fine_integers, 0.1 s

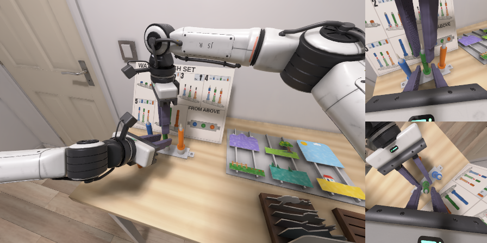R 514 -28 971, -1 6 -100, 99 13 0, 33. L 505 -20 917, 62 -56 -54, -67 -74 0, 36. Base. Head -12 38. Camera 154 -18 1270, 77 -16 -62, -21 -98 0
51435,-2804,97068,-20366,-23281,-657,3255,50549,-1999,91665,23281,-8957,12676,3591,0,0,0,-2084,6631

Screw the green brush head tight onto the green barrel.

51513,-2870,97071,-14513,-27673,-198,3254,50979,-2396,91270,23297,-9010,12632,1491,-11,4,2,-2080,6631
